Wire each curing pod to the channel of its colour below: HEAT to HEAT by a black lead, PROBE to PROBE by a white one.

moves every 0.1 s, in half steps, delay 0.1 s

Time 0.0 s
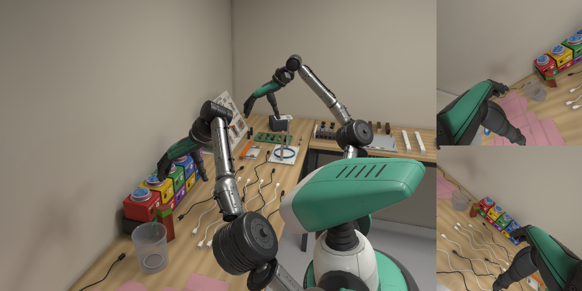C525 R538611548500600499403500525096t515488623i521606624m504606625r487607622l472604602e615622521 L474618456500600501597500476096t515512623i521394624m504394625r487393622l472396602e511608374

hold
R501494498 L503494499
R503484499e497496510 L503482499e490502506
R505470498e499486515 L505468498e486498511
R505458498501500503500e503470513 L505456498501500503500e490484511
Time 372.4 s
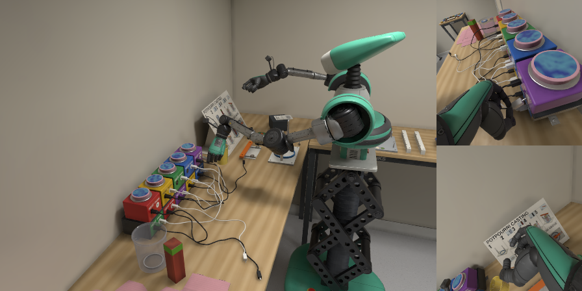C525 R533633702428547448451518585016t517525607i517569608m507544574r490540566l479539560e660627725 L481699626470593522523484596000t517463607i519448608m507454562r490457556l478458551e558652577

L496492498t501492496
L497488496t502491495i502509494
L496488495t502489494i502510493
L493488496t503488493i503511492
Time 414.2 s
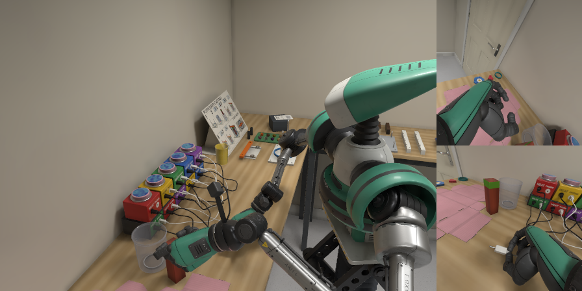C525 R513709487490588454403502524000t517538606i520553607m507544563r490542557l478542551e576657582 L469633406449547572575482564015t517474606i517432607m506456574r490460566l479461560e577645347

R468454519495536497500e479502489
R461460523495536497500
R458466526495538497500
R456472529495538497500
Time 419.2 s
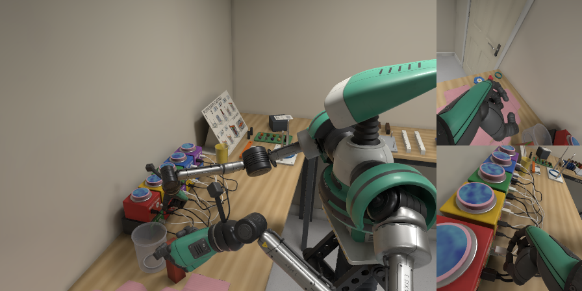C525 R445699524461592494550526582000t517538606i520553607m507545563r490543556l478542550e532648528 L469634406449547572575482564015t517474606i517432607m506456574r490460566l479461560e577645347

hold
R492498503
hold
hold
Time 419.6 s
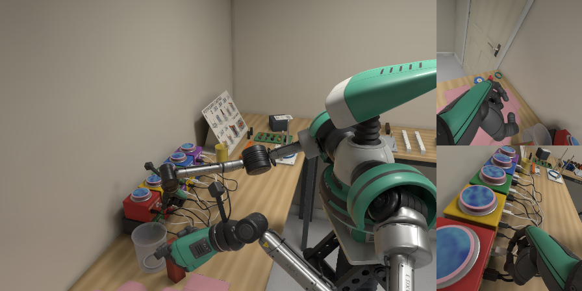C525 R444698524461592494550526582000t516538606i520553607m507545563r490543556l478542550e531647527 L469633406449547572575483564015t517474606i517432607m506456574r490460566l479461560e578645347

hold
R497496501
hold
hold
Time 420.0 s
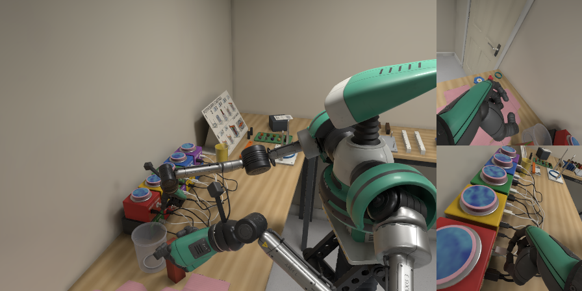C525 R443698525461592494550526582000t516538606i520553607m507545563r490543556l478542550e531647527 L469633406449547572575482564015t517474606i517432607m506456574r490460566l479461560e577645347

R493498501
R487498503
R483496503
R480496503
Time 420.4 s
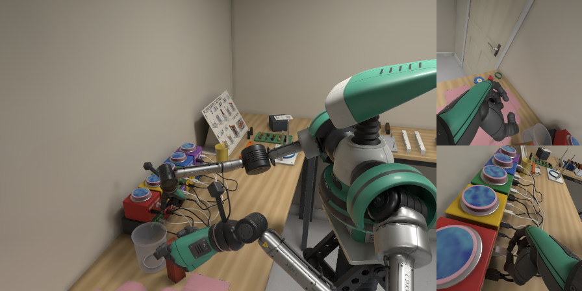C525 R443698525462592494550526582000t516539606i520553607m507545563r490543556l478542550e530646526 L469633406449547572575482564015t517474606i517432607m506456574r490460566l479461560e577645347

R478496507
R478496509
R478498507
R484496505
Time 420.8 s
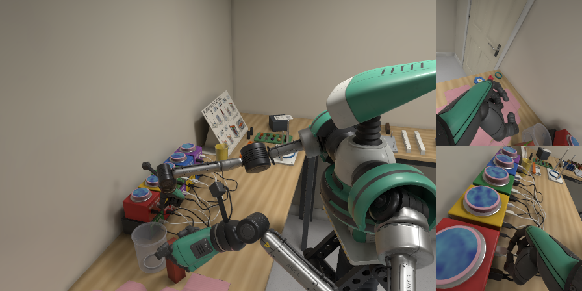C525 R442698525462592494551526582000t516539606i520554607m507545563r490543556l478542550e529642523 L470633406449546572575483564015t517474606i517432607m506456574r490460566l479461560e578645347

hold
hold
hold
hold
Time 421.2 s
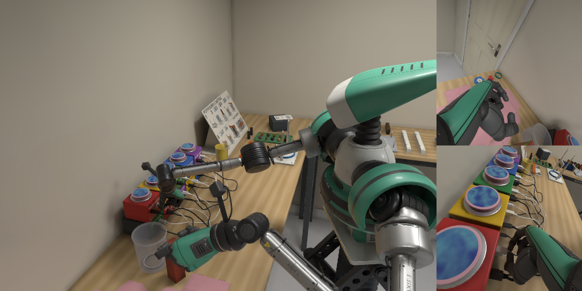C525 R442698525462592494551526582000t516540605i520555607m507545563r490543556l478542550e529642522 L470633406449546572575483564015t517474606i517432607m506456574r490460566l479461560e578645347

R499496502
R513498497
R513500497t503507496i501491495m500499502r500499502l500499501
R507498499t501502498i499497498m500499506r500499504l501499503
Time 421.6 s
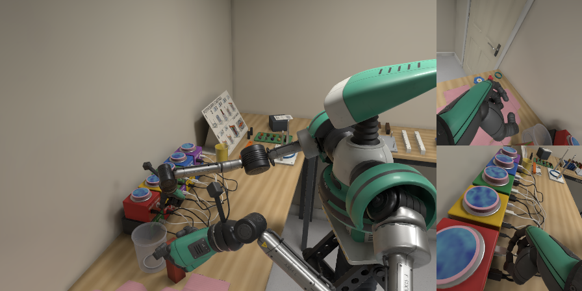C525 R442698525461592494550527582000t517539606i520554607m507545563r490543556l478542550e530646526 L468634407449547572575482564015t517474606i517432607m506456574r490460566l479461560e577645347

R512486499t501493500i498507500m500499510r500496507l501498508
R517474497500498500500t500489500i497512500m500499509r500498508l500498505
R524462497501488503500i497513500e513520545
R527452491504478505500t500495500i499506500l500500502e519524555
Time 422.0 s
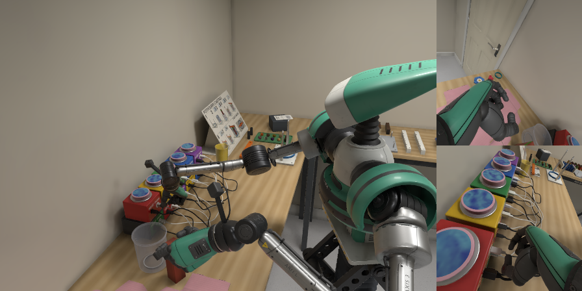C525 R445694524461592494549527583007t518531606i518562607m507543573r490540564l478539557e531648529 L469633406449547572575482564015t517474606i517432607m506456574r490460566l479461560e577645347

R531454480506470505500t500499500e520524548
R532458464508466506500t500497500i500503500r500500501e518520539
R525462452508464506500t499491501i499509500l501500501
R519472445508464506500t498486503i498514503
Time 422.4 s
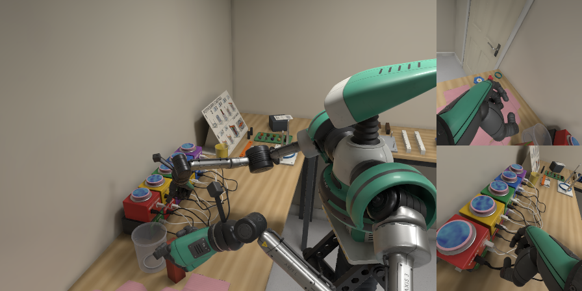C525 R451684519458590489527524593014t518527606i517568607m507543574r490540566l478539559e535653539 L469633407449547572575482564015t517474606i517432607m506456574r490460566l479461560e578645347

R514478442508464506500t497484510i498516511
R510484440507464508500t498488510i499509510
R508488437507462508500i499506507
R506490436508462506500
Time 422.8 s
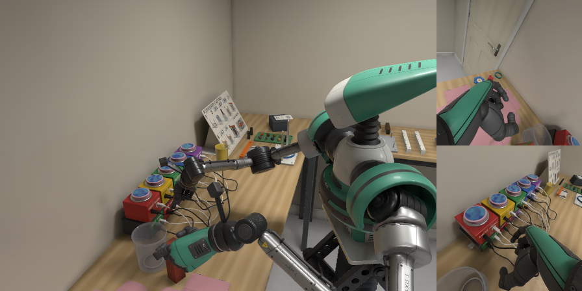C525 R454680505457589483499519598039t515509616i515584618m507543574r490540566l479539559e537654541 L469634406449547572575482564015t517474606i517432607m506456574r490460566l479461560e578645347

R506490436508464506500t499499501
R506490436507464508500t500499501e496496498
R506490436507464508500
R505490437507464508500t501500500
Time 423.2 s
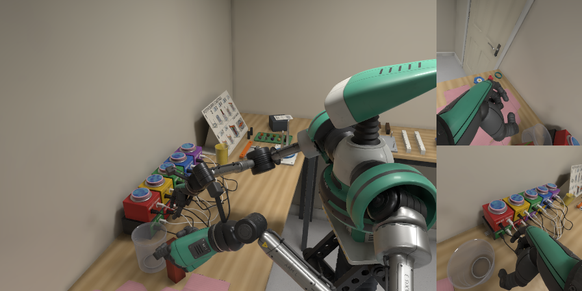C525 R456678491458588476472512595042t514508618i515586619m507543574r490540566l479539559e537655540 L469634406449547572575482564015t517474606i517432607m506456574r490460566l479461560e578645347

R505490437505464507500
R505492437508464506500
R506494436508462506500
R506496436507464508500
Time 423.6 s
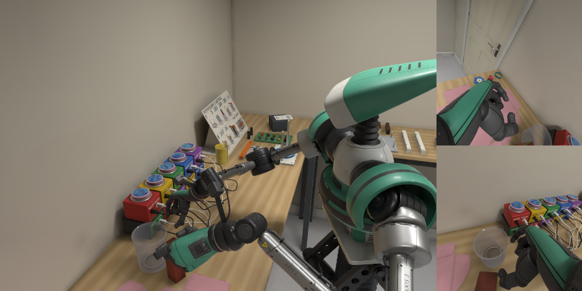C525 R457676477461587470447505584042t515508618i515586619m507543574r490540566l479539559e536654538 L469633406449547572575482564015t517474606i517432607m506456574r490460566l479461560e577645347

R504500439505470507500e495494488
R503506445504478505500e494494486
R503514463501488503500
R502518483
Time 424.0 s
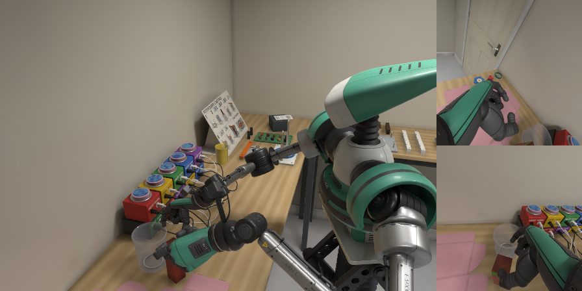C525 R458677464464587466431500572042t515508618i515586619m507543574r490540566l479539559e535653535 L469634406449547572575482564015t517474606i517432607m506456574r490460566l479461560e578645347

R502512496
R502504501500500500500
hold
hold
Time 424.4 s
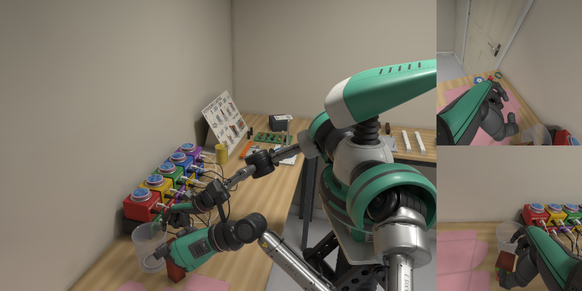C525 R459679463464586465430500571042t515508618i515586619m507543574r490540566l479539559e535655534 L469633407449547572575482564015t517474606i517432607m506456574r490460566l479461560e577645347

hold
Ri500501501
Rt500495503i500505504
Rt502489505i500512505
Rt501484505i501515504
R500500500t500487503i501512501
Rt501492500i501506499
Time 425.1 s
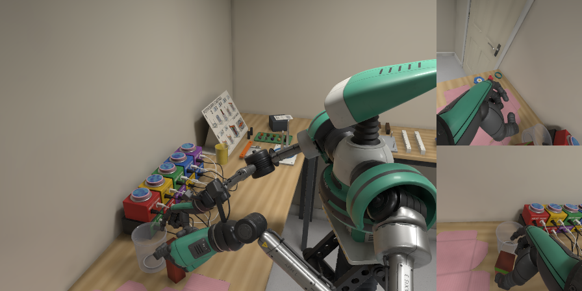C525 R459679463464586465430500572060t517497623i515599624m507543574r490540566l479539559e535655534 L469634406449547572575482564015t517474606i517432607m506456574r490460566l479461560e577645347

Rt499496499
hold
hold
hold
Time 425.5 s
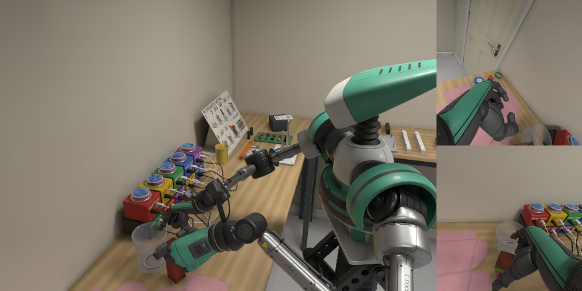C525 R458679463464586465430500572069t516488623i516601625m507543574r490540566l479539559e535655534 L469634406449547572575482564015t517474606i517432607m506456574r490460566l479461560e577645347

hold
hold
hold
hold
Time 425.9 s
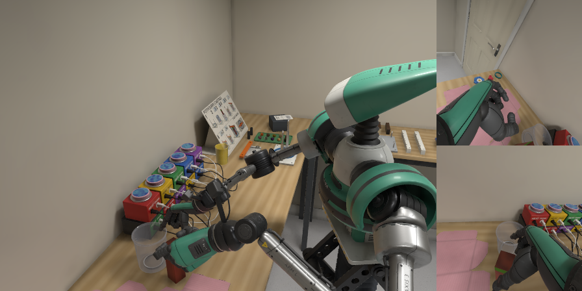C525 R459679463464586465430500572069t515488623i516601625m507543574r490540566l479539559e535655534 L469634406449547572575482564015t517474606i517432607m506456574r490460566l479461560e577645347

hold
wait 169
R500502500t500508502i500497501
R500504500t500514502i500492501
R502506501t500516501i500488501
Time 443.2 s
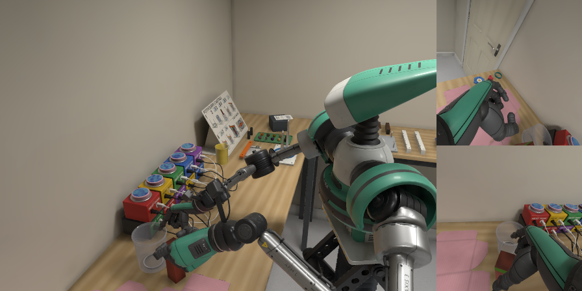C525 R458679463464586465430500572069t515489623i515603625m507543574r490540566l479539559e535655534 L469634406449547572575482564015t517474606i517432607m506456574r490460566l479461560e577645347

R503506499t500512500i500490500
R501506498500498500500t500503500
R500506500t500502500i500504499
R502506501t500509500i500496500m500500499r500500499
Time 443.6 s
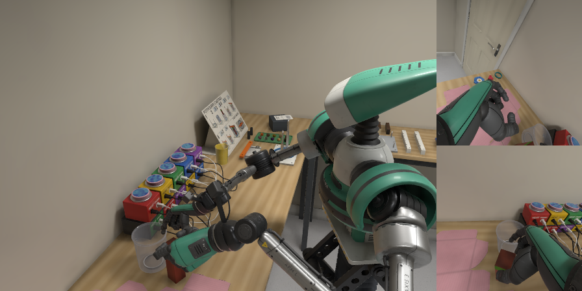C525 R459681463464586465430500571046t515505625i516590626m507543574r490540566l479539559e536655534 L469633406449547572575482564015t517474606i517432607m506456574r490460566l479461560e577645347

R502504501t499501500i499499500m500501500r500500499
R500504500t499500500i500496500r500500499
R500506500t500502500i500497500
R501506498t501513499i501488500m500500498r500500498l500500498
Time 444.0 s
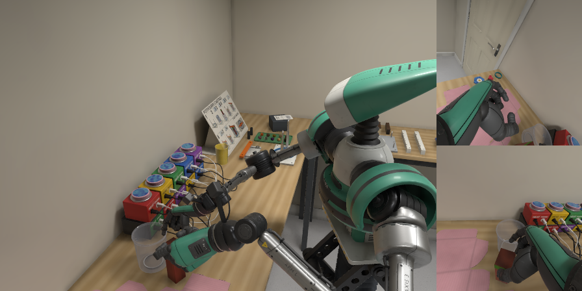C525 R459682463464586465430500571044t515508625i515589626m507544574r490540566l479539559e536656535 L469633406449547572575482564015t517474606i517432607m506456574r490460566l479461560e577645347

R503506499t500499500i500499500m499500500r500500501l500500501
R503506499m500500501r500500501l500500501
R502506501t499494500i499503500
R500510500500498500500t500498500i500500499
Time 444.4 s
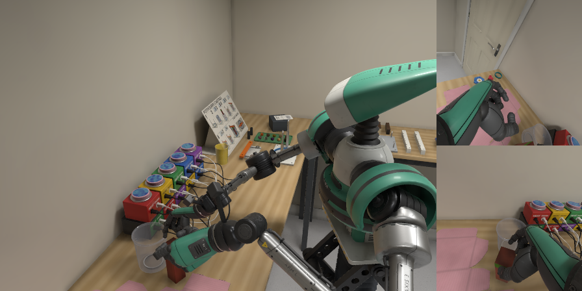C525 R459683463464586465429500571039t515510625i515585626m506544574r490540566l479539559e536656535 L469634406449547572575482564015t517474606i517432607m506456574r490460566l479461560e577645347

R500516500
R500518500
R500516500i500501500
R500516500
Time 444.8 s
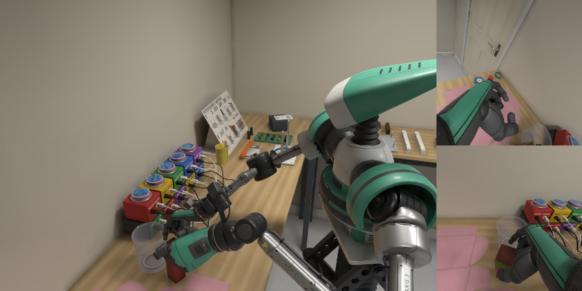C525 R459687463465587465429500570041t515508625i515584625m507544575r490540566l479539560e537658535 L469634406449547572575482564015t517474606i517432607m506456574r490460566l479461560e577645347

R500514500
R500510500
R500506500
hold
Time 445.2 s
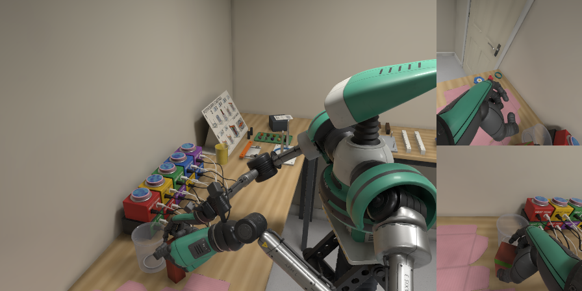C525 R459689463465587465429500570042t515508625i515585625m507544575r490540566l479539560e538659535 L469634406449547572575482564015t517474606i517432607m506456574r490460566l479461560e577645347

Rt500501499i500496500
Rt500503499i500494500
Rt500504500
Rt500505500i500495500
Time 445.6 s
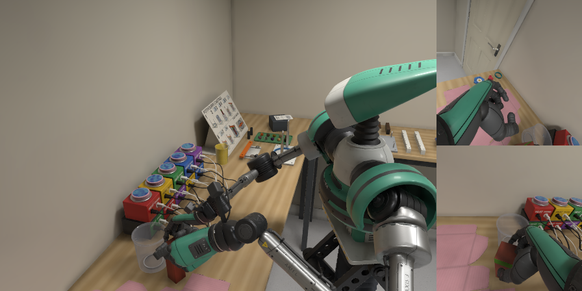C525 R459690463464587465429500570037t515510624i515581625m507544574r490540566l479539560e538659535 L469633406449547572575482564015t517474606i517432607m506456574r490460566l479461560e577645347

Rt500504500i500495500
Rt500504500i500495500
Rt500504500i500496500
Rt500504500i500496500
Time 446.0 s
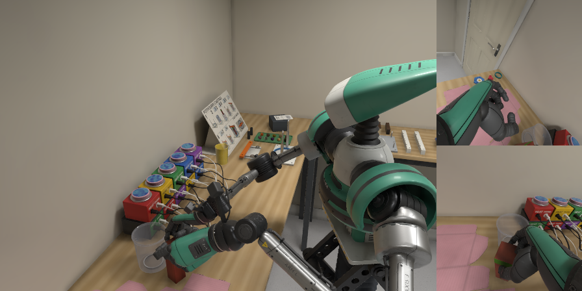C525 R459690463464587465429500570030t515515624i515575625m507544574r490540566l479539560e538659535 L469633406449547572575482564015t517474606i517432607m506456574r490460566l479461560e577645347

Rt500504500i500496500
Rt500499500i500501500
Rt501508499i501492499m500500499r500500499l500500499
Rt501518497i502483496m500500497r500500497l500500497
Rt502525495i503476494
Rm500500497r500500497
Rt502525494i503476493m500500497r500500497l501501498
Rm500500497l501501498
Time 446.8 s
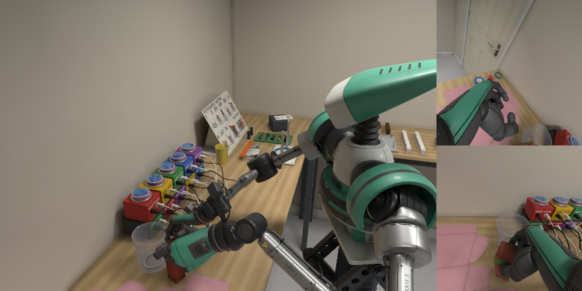C525 R459690463465586465429500570024t515519624i516572625m507544571r490540563l479539557e538659535 L469633406449547572575482564015t517474606i517432607m506456574r490460566l479461560e577645347

Ri502476493m500500497r500500497l501501498
Rm500500497r500500497l500500498
hold
R502498501m500500497r500501497l500500498
R504486506
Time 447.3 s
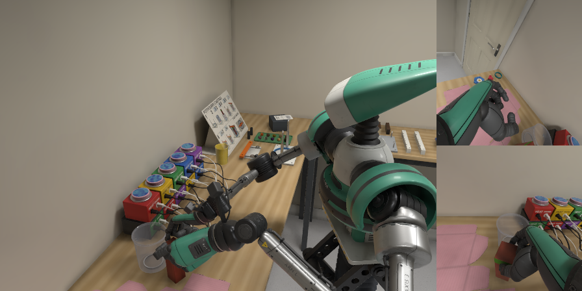C525 R459690463464586464429500570024t515519624i515572625m507544567r490540559l479540554e538659535 L469633406449547572575482564015t517474606i517432607m506456574r490460566l479461560e577645347

R505472516m500500497l500501498
R512468538500496500500e505488543
R521476560500492500500m500501498r499501499e516490569
R525488574500488500500e528496582
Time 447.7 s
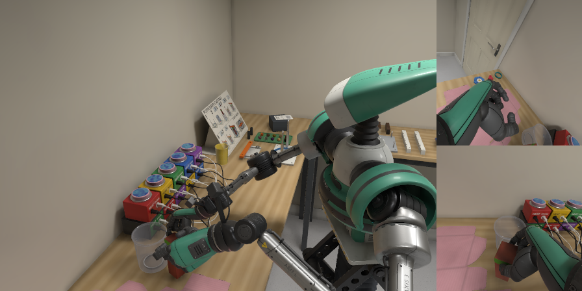C525 R461686467465587464428500570024t515519624i515572625m507544563r490541557l478541551e538658539 L469634406449547572575482564015t517474606i517432607m506456574r490460566l479461560e578645347

R526496576500486500500e536496583
R517500576500486500500r500502499e540492581
R508500576500486500500e541486575
R493504571500486500500e534484560
